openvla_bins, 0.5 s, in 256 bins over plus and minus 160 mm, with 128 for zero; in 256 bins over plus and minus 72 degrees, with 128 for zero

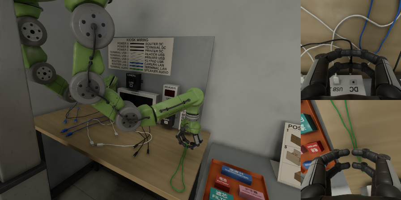R 186 229 733, -3 95 32, -77 -23 59, 3, tips 19 -9 131, 18 10 130, -18 9 131, -18 -9 130. L -287 103 1124, -5 95 30, -86 -20 48, 0, tips 19 5 129, 18 -4 129, -18 -10 129, -18 10 129. Base. Camera 1336, 6 -96 -28

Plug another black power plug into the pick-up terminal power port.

128 128 128 128 128 128 5 128 128 128 128 128 128 128 128 128 128 128 128 137 128 156 128 127 128 1 128 128 128 128 128 128 128 128 128 128 128 128 128 128 128
